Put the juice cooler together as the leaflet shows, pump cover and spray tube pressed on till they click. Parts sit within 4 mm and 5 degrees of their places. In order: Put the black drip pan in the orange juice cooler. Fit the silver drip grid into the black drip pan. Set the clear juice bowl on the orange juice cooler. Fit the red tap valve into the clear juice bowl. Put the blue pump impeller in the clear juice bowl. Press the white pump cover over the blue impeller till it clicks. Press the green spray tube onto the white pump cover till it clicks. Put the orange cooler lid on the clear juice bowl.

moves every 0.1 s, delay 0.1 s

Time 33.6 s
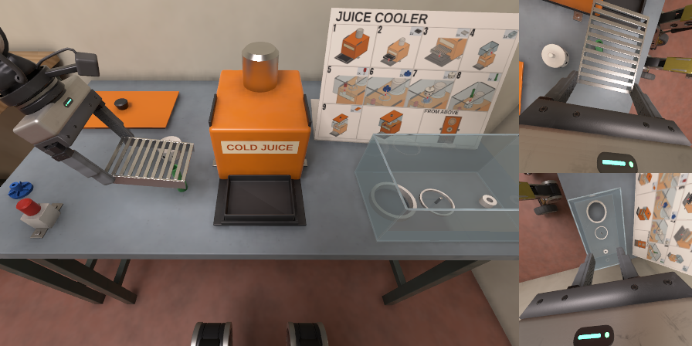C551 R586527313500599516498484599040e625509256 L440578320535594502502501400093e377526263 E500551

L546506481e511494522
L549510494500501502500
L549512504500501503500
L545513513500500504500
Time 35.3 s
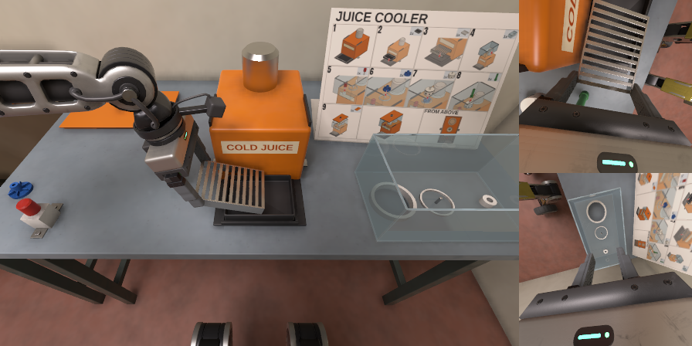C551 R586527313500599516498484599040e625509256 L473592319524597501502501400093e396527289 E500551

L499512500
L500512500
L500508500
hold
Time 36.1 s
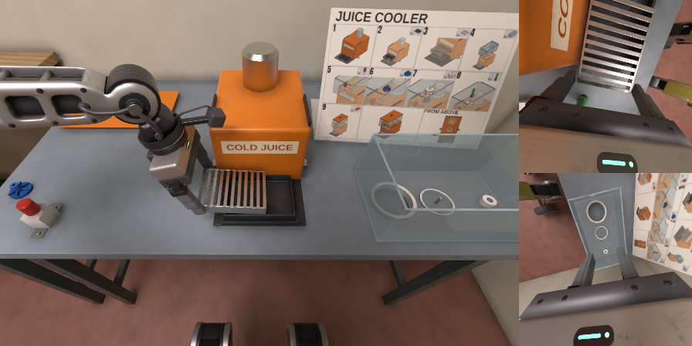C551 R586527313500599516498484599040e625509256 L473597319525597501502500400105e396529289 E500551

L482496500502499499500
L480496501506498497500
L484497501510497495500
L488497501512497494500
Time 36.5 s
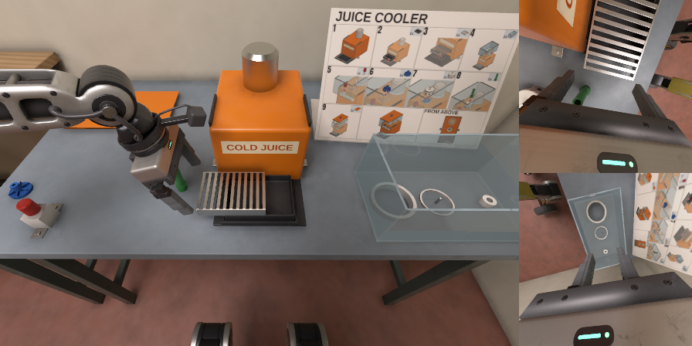C551 R586527313500599516498484599040e625509256 L467596320528596506504506400105e390528284 E500551

L490498500512497494500
L492498500510498495500
L495499500507498496500
L498499500
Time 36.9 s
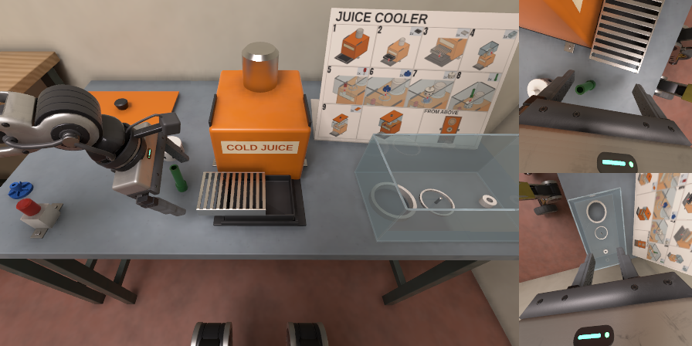C551 R586527313500599516498484599040e625509256 L463595320536591523508521403105e382529273 E500551

L499500500
hold
hold
L502500500498502496500
L503500500496503492500
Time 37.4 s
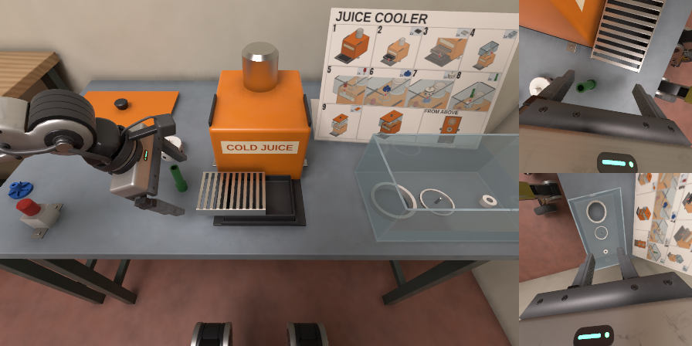C551 R586527313500599516498484599040e625509256 L462595320537590524509522403105e381530271 E500551

L504500499494504489500
L506499498493505486500
L506499499493505485500
L506499499493505485503
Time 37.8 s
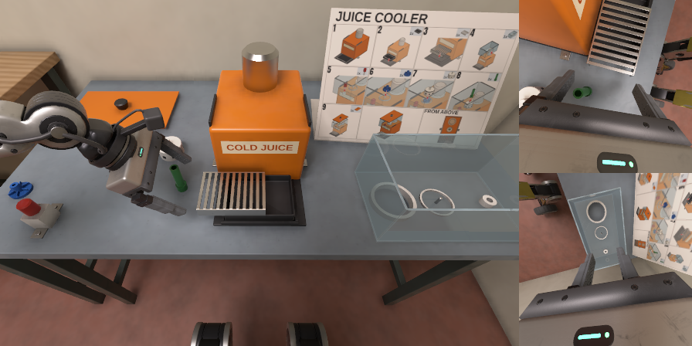C551 R586527313500599516498484599040e625509256 L465594319554583513506512401105e380531269 E500551

L506498499493505485500
L506499499493505486500
L511506500495503491500
L516513500498501495500
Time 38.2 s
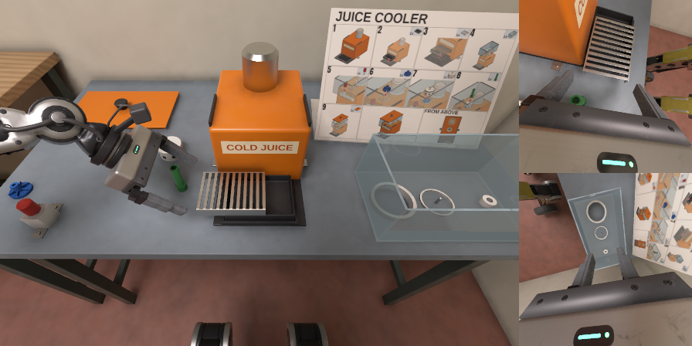C551 R586527313500599516498484599040e625509256 L467594319570572501500501400108e380535268 E500551

L516515500
L512512499
L507507499
hold
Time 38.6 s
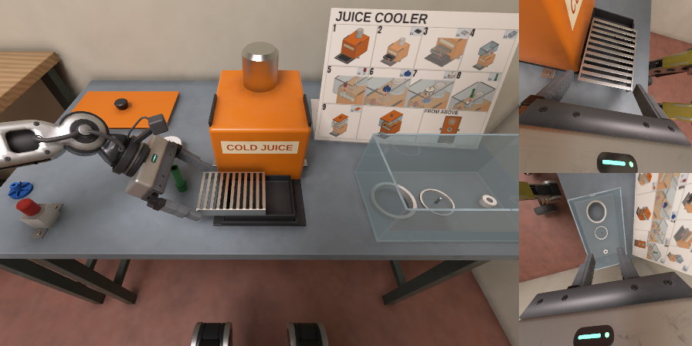C551 R586527313500599516498484599040e625509256 L473600319572570500500500400108e383539272 E500551

hold
L500500500500500500472
Le501497502
hold
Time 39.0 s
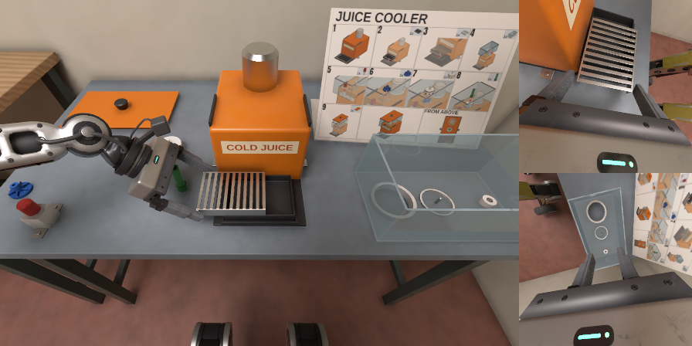C551 R586527313500599516498484599040e625509256 L473600319572570500500500400094e383539273 E500551

hold
hold
hold
L500494501500500502500
L500488501500500504500
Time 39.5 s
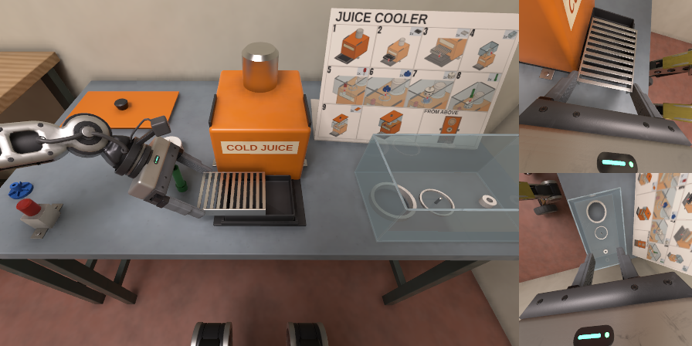C551 R586527313500599516498484599040e625509256 L473600319571570500500500400093e383539273 E500551

L501484501500500508500
L501484501500500511500
L500484501500500513500
L499485501500500512500
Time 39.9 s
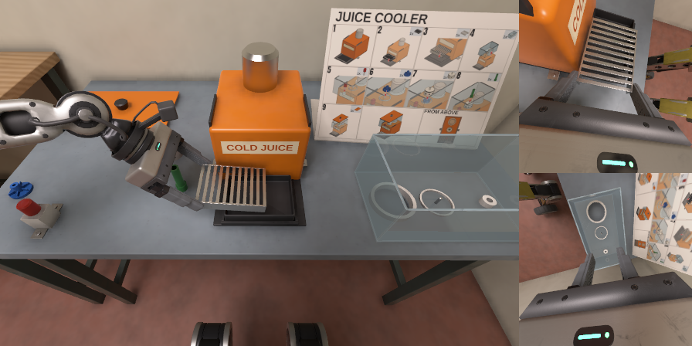C551 R586527313500599516498484599040e625509256 L474594319562579500500500400093e384534276 E500551

L500488502500500509500
L500492501500500507500
L500498500
L500502500
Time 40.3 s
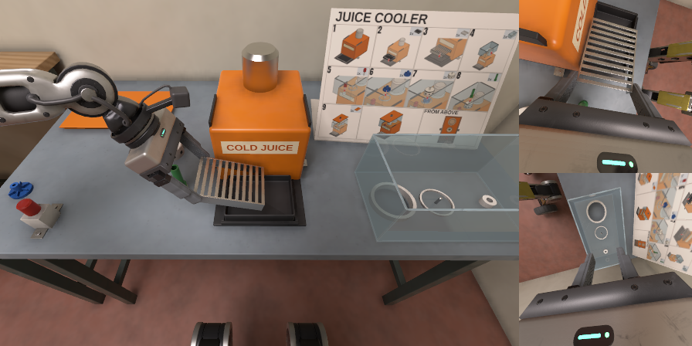C551 R586527313500599516498484599040e625509256 L473589320550586500500500400093e387528280 E500551

hold
hold
hold
L501501500
L501503500
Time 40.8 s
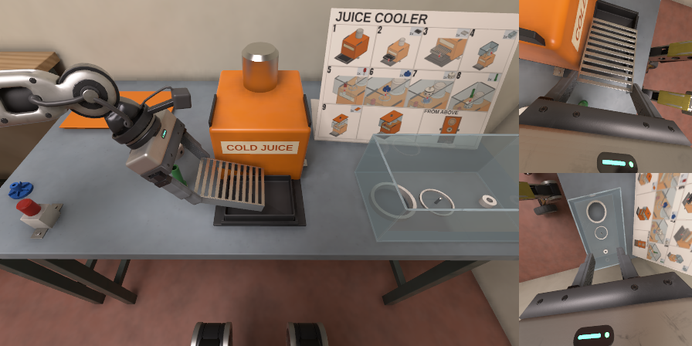C551 R586527313500599516498484599040e625509256 L473590320550586500500500400093e387528280 E500551

L500506500
L500508500
L500510500
L500510500
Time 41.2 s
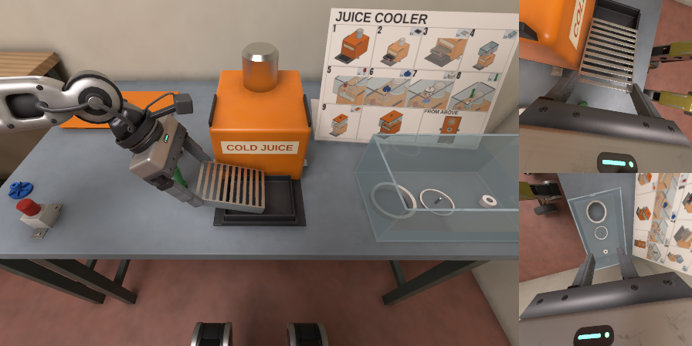C551 R586527313500599516498484599040e625509256 L474593320551586500500500400093e387529280 E500551

L500510500
L500509500
L500506500
hold
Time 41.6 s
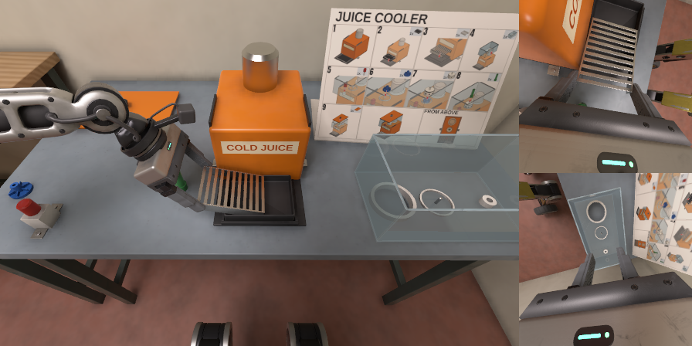C551 R586527313500599516498484599040e625509256 L474597320551586500500500400093e388531281 E500551

L500500500500500501500
hold
hold
L500501500500500500512
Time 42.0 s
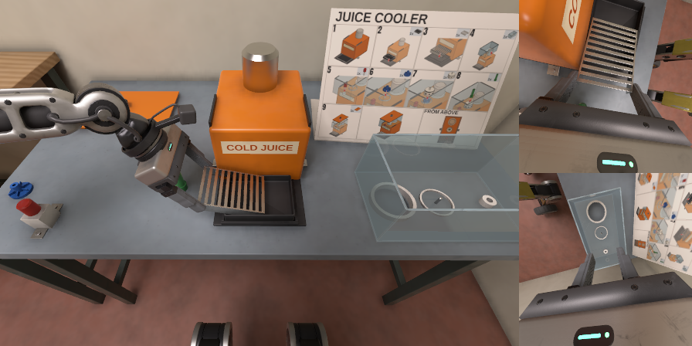C551 R586527313500599516498484599040e625509256 L474597320550586500500500400093e388531281 E500551

L499500500
L491497500
L482495500501500501500e491494489
L480496500505498504500
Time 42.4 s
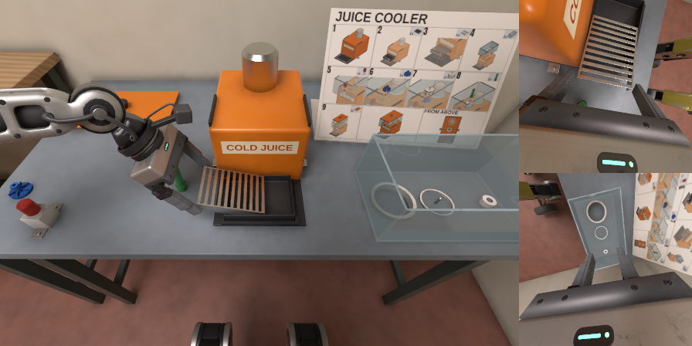C551 R586527313500599516498484599040e625509256 L471596320550587500500500400105e387531280 E500551

L484497500509496506500
L488498500511494507500
L489498500511494507500
L492498501510495506500
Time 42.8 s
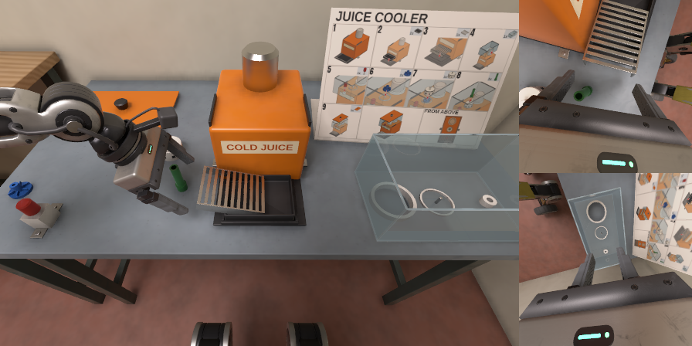C551 R586527313500599516498484599040e625509256 L465595320542590515506514401105e383528274 E500551

L495499500507497505500
hold
hold
hold
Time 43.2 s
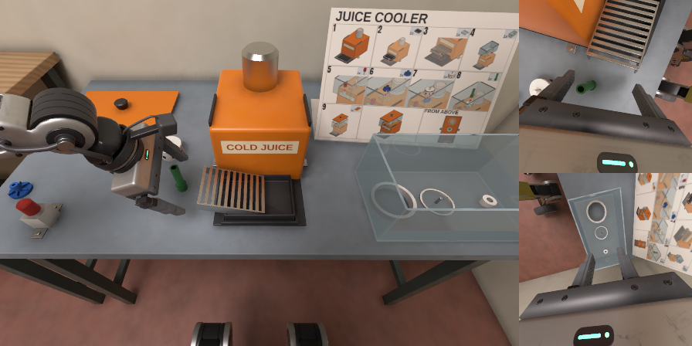C551 R586527313500599516498484599040e625509256 L463595320536590524509522403105e382527273 E500551

L500500500500500500460
L500500500500500500460
L500500500500500500460
L500500500500500500460
L500500500500500500460
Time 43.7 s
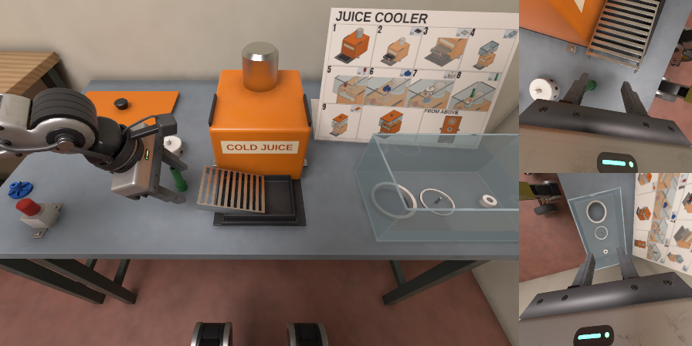C551 R586527313500599516498484599040e625509256 L463595320536590524509522403060e382527273 E500551

L500500500500500500470
hold
hold
L505502500
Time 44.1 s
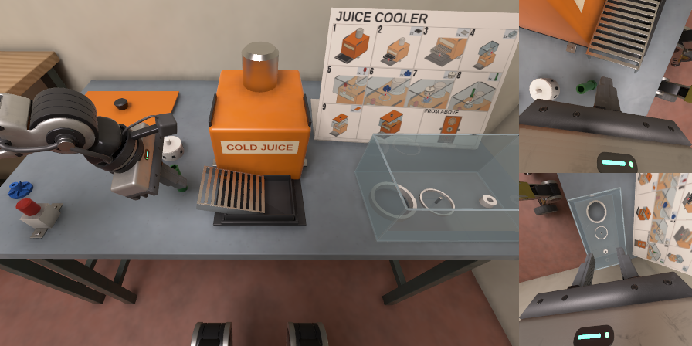C551 R586527313500599516498484599040e625509256 L463595320536590524509522403000e382527273 E500551

L513506501
L519508501
L520509500500499500500
L520508500
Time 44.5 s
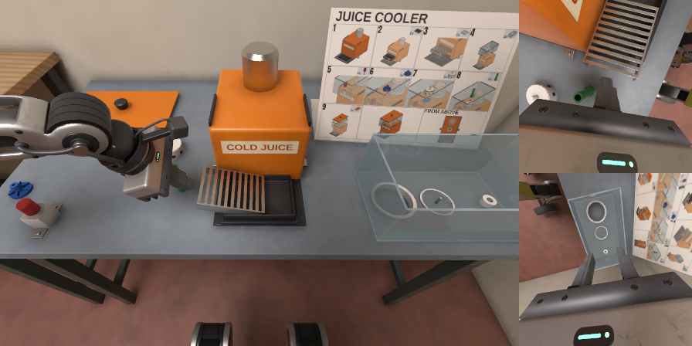C551 R586527313500599516498484599040e625509256 L467597320536590524509522403000e385528277 E500551

L520507500e514503517
L519505500e514501516
L517504500e511500513
L515502500
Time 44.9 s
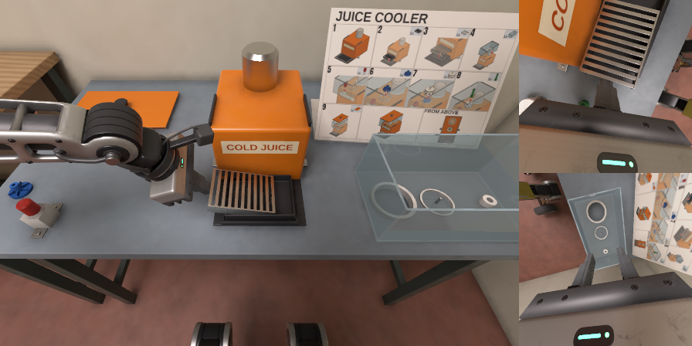C551 R586527313500599516498484599040e625509256 L476600320536590524509522403000e391530284 E500551

L515502500
L515502500
L515501500
L508502500
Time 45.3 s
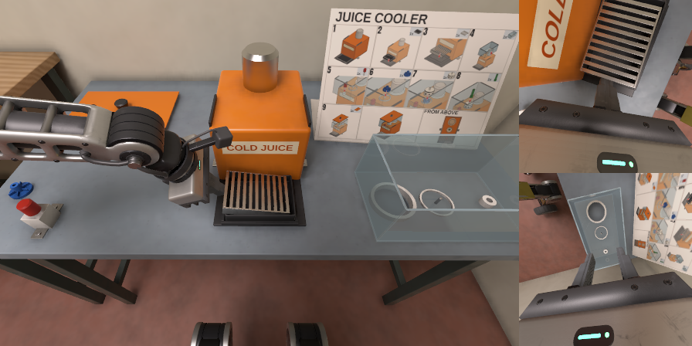C551 R586527313500599516498484599040e625509256 L482601320536590524509522403000e396531289 E500551

L497503500
L488500500
L482493500
L479483500
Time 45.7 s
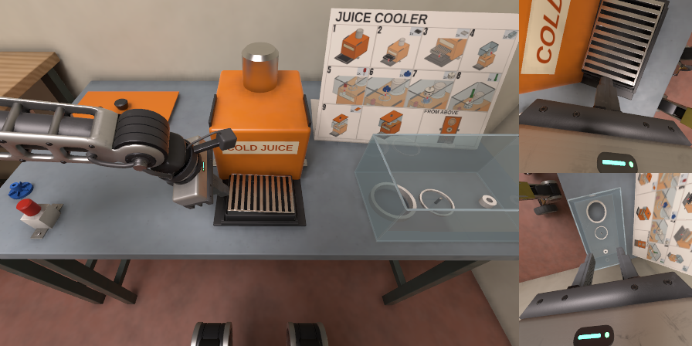C551 R586527313500599516498484599040e625509256 L482602320536590524509522403000e395532289 E500551

L478473500
L481470500
L485475500
L491485500
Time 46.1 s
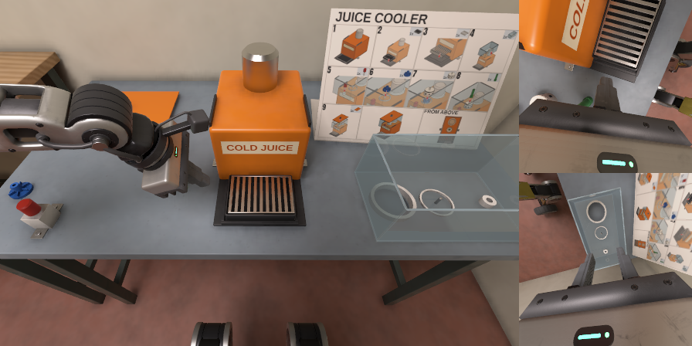C551 R586527313500599516498484599040e625509256 L473592320536590524510523403000e388527281 E500551

L496494500
hold
L500500500
hold
R501505503 L497497500499498500500
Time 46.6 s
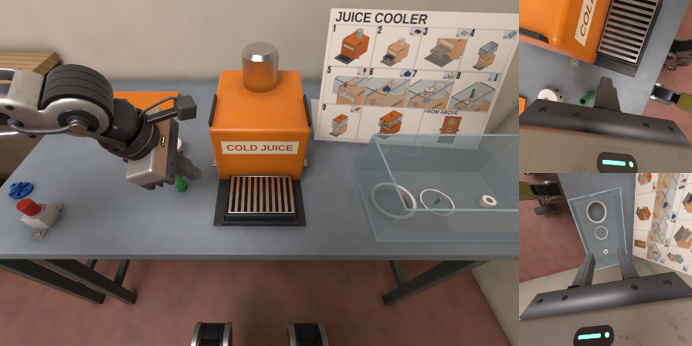C551 R586527313500599516498484599040e625509256 L471588320536590524509522403000e386525279 E500551

R503515509499500500500 L492491499498494500500e496493494
R505526515497500500500 L486484498496490500500e494490490
R507535521496501500500 L480479498494486500500
R507541524496501500500 L478476498493484500500
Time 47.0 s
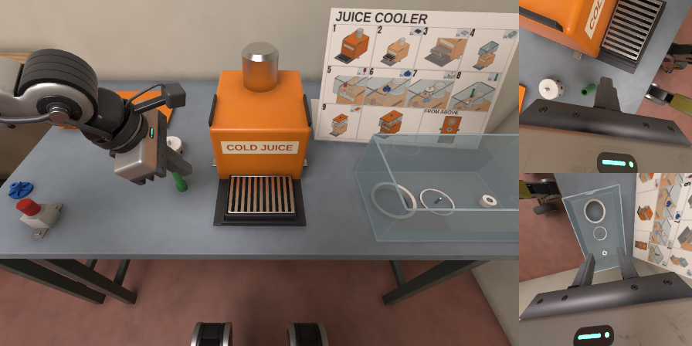C551 R587535318500599513498487599040e625511257 L467583320534591524520518404000e384523276 E500551

R508543526496500500500 L477475497493483500500
R508543526496500500500 L476474497493482500510
R508543526496501500500 L476474497493482500509
R508542525496501500500 L476474497494482501506
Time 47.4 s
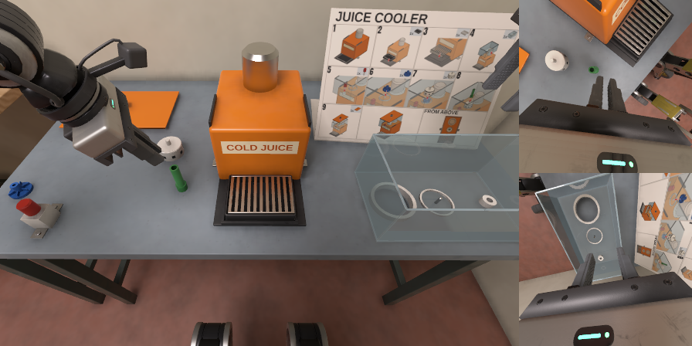C551 R591553329500600506499494600040e624514262 L456572318528593523544509411010e380520269 E500551

R508541524496501500500 L477475497494482501500
R507534521497500500500e491504518 L477475497494482501513
R505526516498500500500e493503513 L476475497494482501500
R503515510e495501509 L476474497495482501509
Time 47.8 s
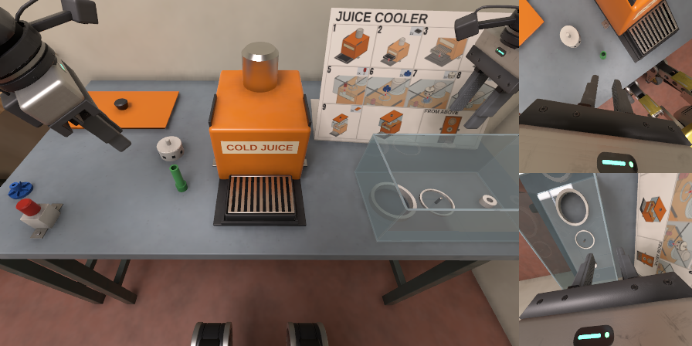C551 R594569338500600500500500600040e620517270 L446561317521596521566502425026e378517263 E500551

L476474497496482501500
R500501501 L477474497496482501509
L477474497496482501500
L476474497496482501506
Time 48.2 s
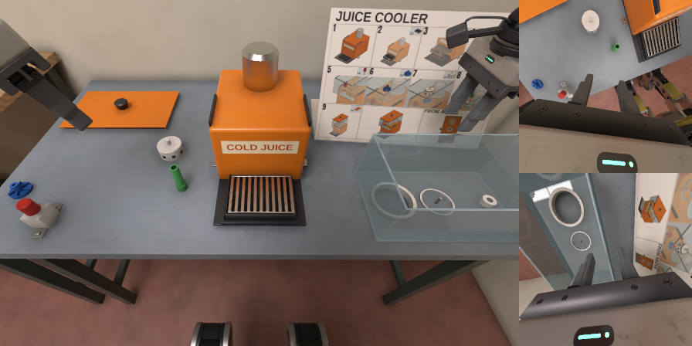C551 R594572340500600500500500600040e619517272 L436549316515597520584498445044e376515259 E500551

L476474498496482502500e500491495
L476474497497482502500
L477474497497482502500
L477475497498482501500
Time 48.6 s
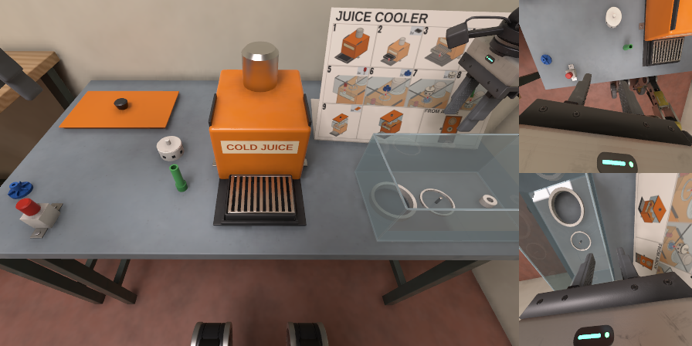C551 R594572340500600500500500600040e619517272 L426538314508598518595498470050e376512256 E500551

L478476498498482502500
L480479498498484502500
L485484498499488501500
L491490499500493501500
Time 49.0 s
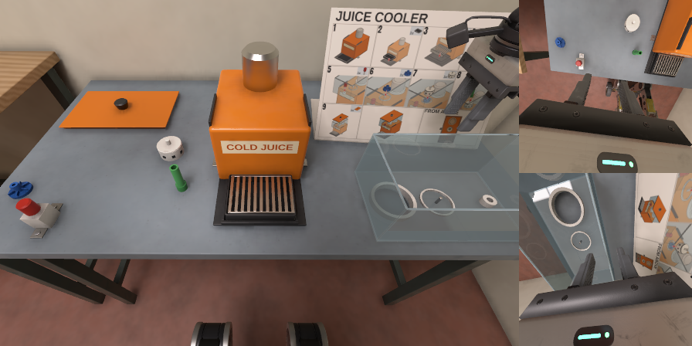C551 R594572340500600500500500600040e619517272 L417528313502599516600499494050e376510256 E500551

L496496500
hold
hold
hold
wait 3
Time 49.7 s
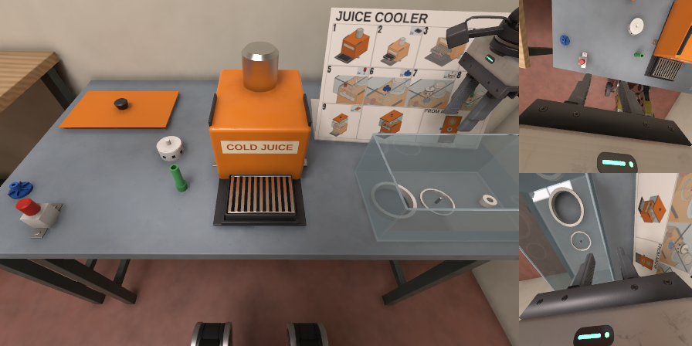C551 R594572340500600500500500600040e619517272 L415527313500599516600500498050e377509256 E500551

R500500501
hold
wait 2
R500509499
R499520499 L500500501
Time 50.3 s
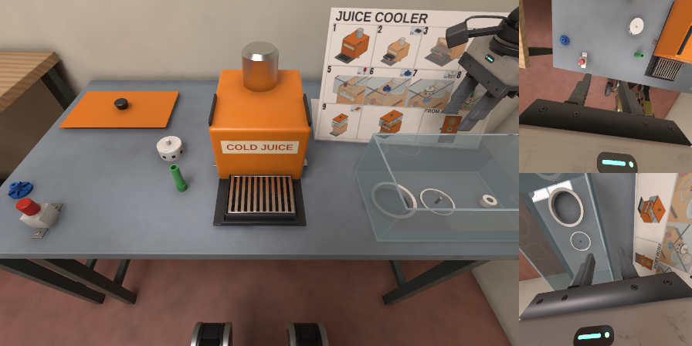C551 R594572340500600500500500600040e619517272 L416527313500599516600500498050e377509256 E500551

R500528499499501499500
R500529499
R500526499500500500500
R500522499
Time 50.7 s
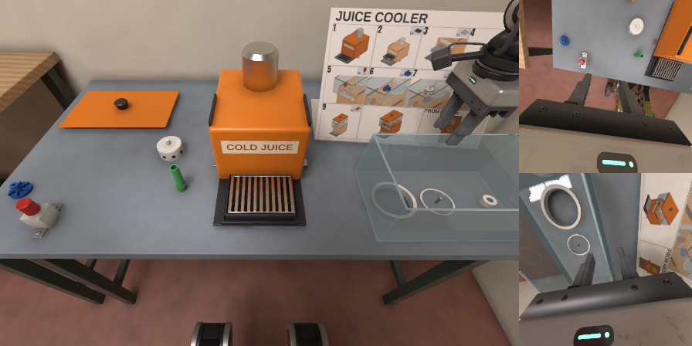C551 R594582340501600499501501600040e619521273 L416527313500599516600500498050e377509256 E500551

R500517500
R500513500
R500508500
R500503500
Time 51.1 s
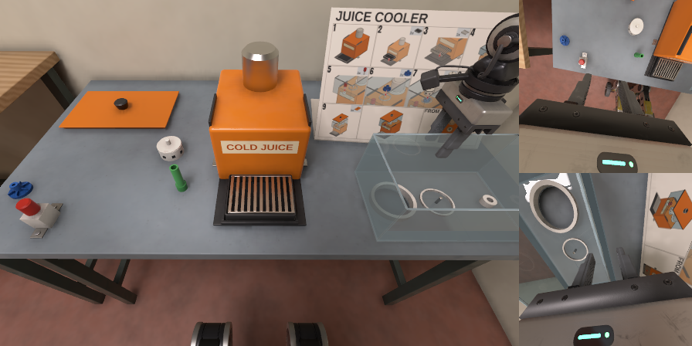C551 R594590340500600500501500600040e619523273 L416527313500599516600500498050e377509256 E500551

hold
R500499500500500500460
hold
hold
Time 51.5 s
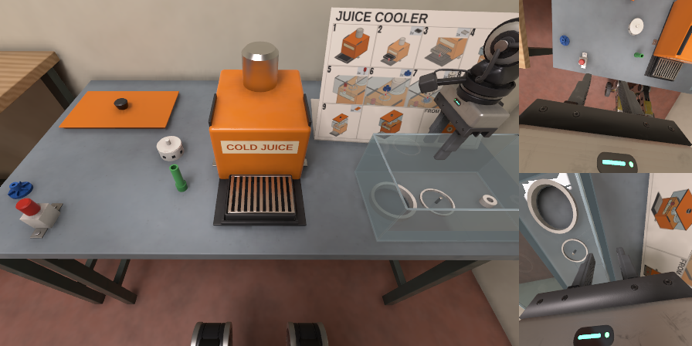C551 R594590340500600500501500600035e619524273 L416527313500599516600500498050e377509256 E500551

hold
hold
hold
R500487500
R498473500500502500500
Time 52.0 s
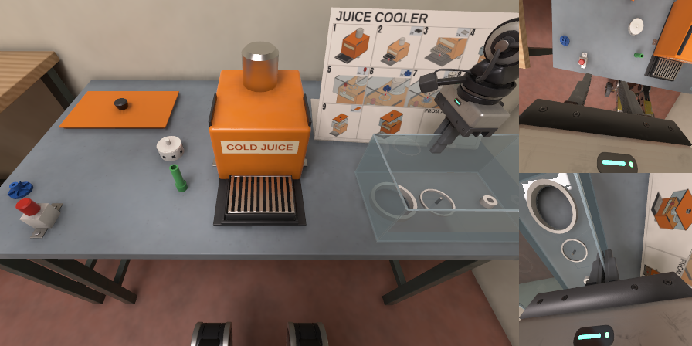C551 R594590340500600500501500600003e619523273 L416527313500599516600500498050e377509256 E500551

R490459499499507500500 L500500499
R482452497498513500500
R477450497499517500500e494481505
R475452496500518500500e493479505
